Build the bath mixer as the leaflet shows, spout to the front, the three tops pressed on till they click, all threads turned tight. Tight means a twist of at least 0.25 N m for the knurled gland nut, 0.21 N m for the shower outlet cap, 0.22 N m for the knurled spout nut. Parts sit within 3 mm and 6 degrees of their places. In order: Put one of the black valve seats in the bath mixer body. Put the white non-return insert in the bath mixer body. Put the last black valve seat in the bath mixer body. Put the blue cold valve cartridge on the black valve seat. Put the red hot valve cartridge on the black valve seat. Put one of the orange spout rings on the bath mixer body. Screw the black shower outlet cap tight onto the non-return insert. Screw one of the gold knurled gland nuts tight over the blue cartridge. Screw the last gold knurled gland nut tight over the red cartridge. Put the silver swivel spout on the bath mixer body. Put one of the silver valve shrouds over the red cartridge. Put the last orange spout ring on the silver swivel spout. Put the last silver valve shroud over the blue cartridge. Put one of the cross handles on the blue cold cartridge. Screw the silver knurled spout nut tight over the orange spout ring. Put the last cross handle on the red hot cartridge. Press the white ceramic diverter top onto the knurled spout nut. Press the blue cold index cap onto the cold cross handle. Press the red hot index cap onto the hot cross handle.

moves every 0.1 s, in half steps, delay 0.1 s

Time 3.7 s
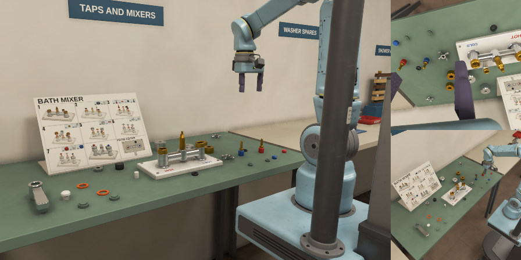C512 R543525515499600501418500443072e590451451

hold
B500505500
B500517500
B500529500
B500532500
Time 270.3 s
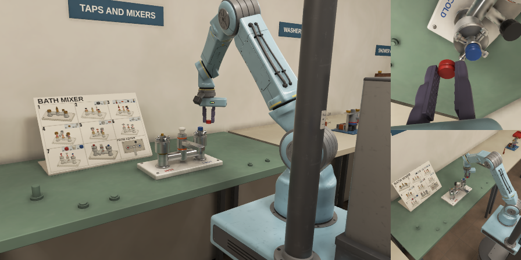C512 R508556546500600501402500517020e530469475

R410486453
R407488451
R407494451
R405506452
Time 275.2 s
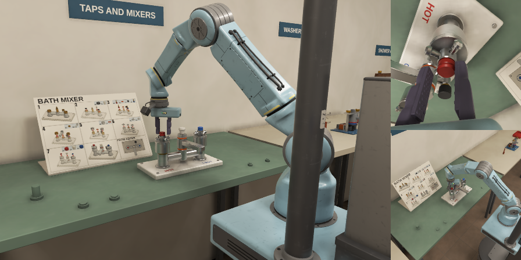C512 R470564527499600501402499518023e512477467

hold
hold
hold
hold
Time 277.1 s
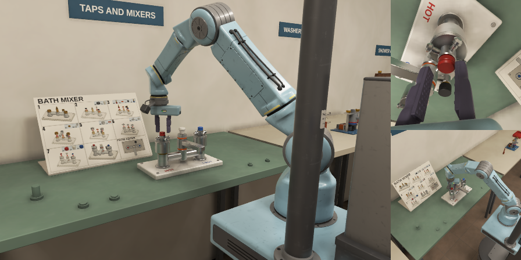C512 R469561527500600500402500518029e514475466

R519420485
R528418479
R529432476
R525448477500500500500
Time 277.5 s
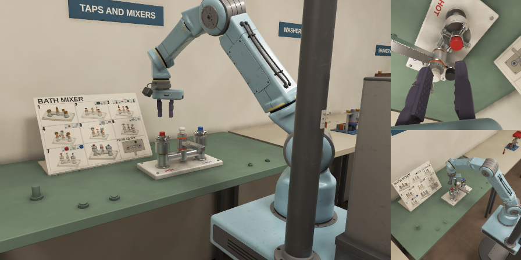C512 R474544523499600501402499518029e523467461

R519470485
R507488494
hold
hold
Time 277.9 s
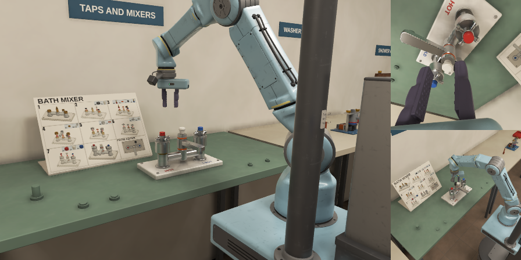C512 R477539520499600501402499518029e526465459

hold
R518520498500486500513
R538540495500472500500
R554556494500458500500
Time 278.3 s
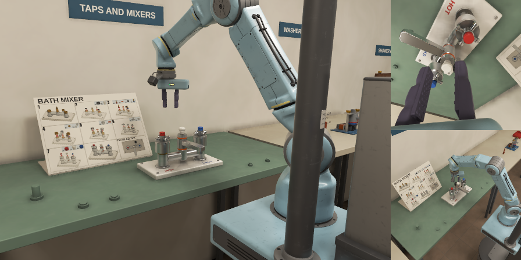C512 R479542520500600501401500511036e528464459

R560568493500446500500
R562574492500440500500
R560574491500438500500
R552576493500444500500
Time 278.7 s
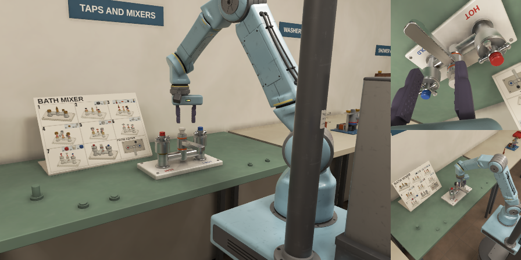C512 R492557518499600501404500471042e533463463

R542574495500452500500e495510522
R526560497500468500500
R508544498502486500500
R502536500
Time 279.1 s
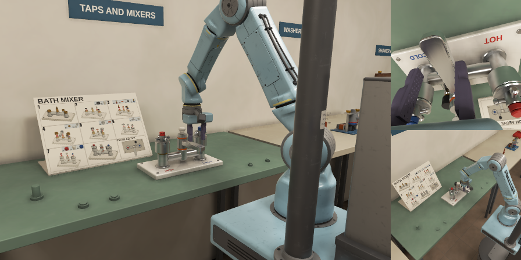C512 R500571518499600500418500443042e531465467

R500530500500500500500
R500518500
hold
hold
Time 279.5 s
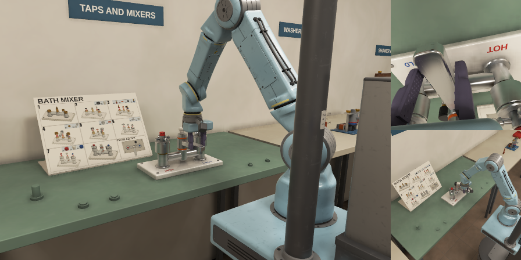C512 R500577518499600501418500443042e529467469

hold
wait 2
R500500502500500500485
hold
hold
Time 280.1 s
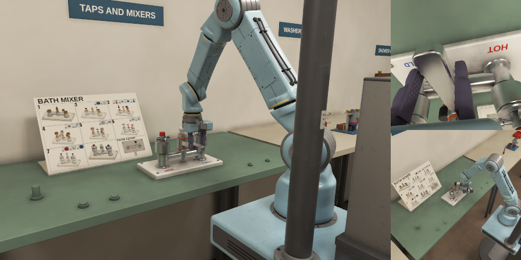C512 R500576518499600501418500443034e529467469

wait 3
R495498495
R495498495500500500507
hold
hold
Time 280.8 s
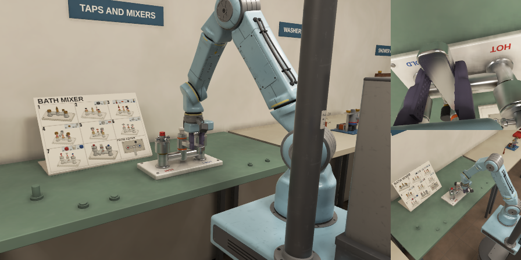C512 R501576518500600501418501443030e529467469

hold
hold
R495498495498500500513
hold
hold
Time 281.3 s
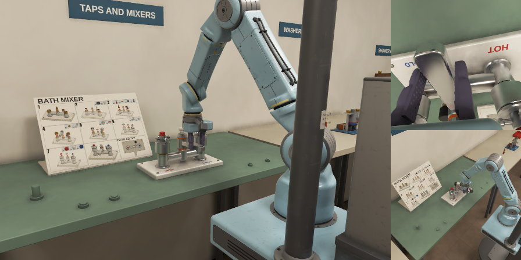C512 R500576518500600500418500443043e529467469

hold
R500490500
R500472500
R500456498
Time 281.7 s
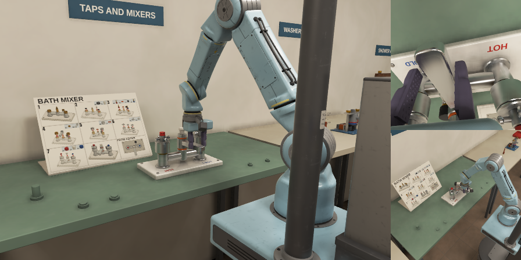C512 R500573518500600500418500443043e531465468

R499448496
R501438496
R500426492
R499420490
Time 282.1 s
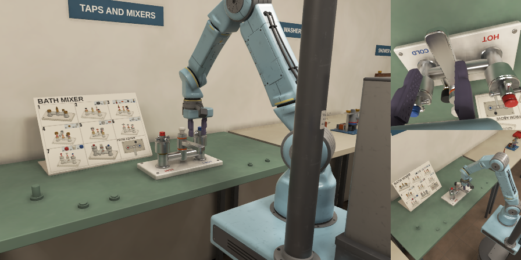C512 R500560517500600501418500443043e538461462

R499420488
R499426490500500500500
R500440492
R501460496
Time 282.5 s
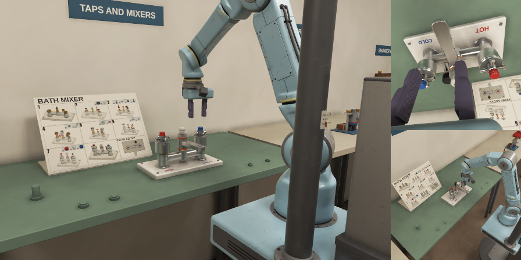C512 R500544514499600501418500443043e545457456

R500484498
hold
hold
R500500500
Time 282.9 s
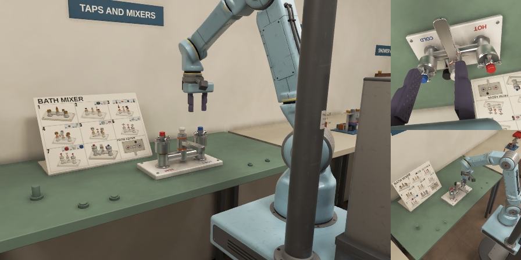C512 R500542514500600501418500443043e546457456

hold
hold
hold
hold
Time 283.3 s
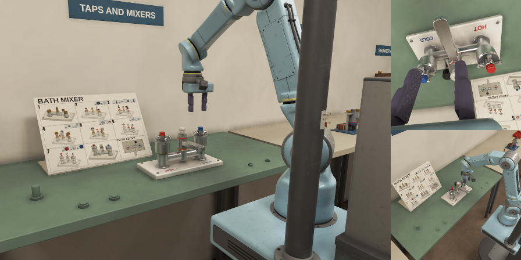C512 R500542514500600501418500443043e546457456

hold
hold
hold
hold
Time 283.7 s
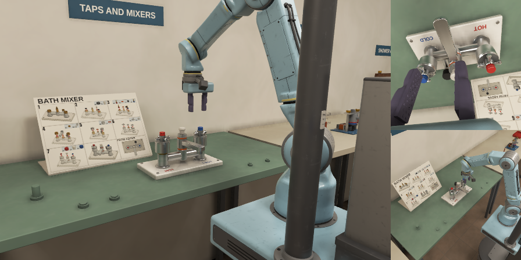C512 R500542514500600501418500443043e546457456

done
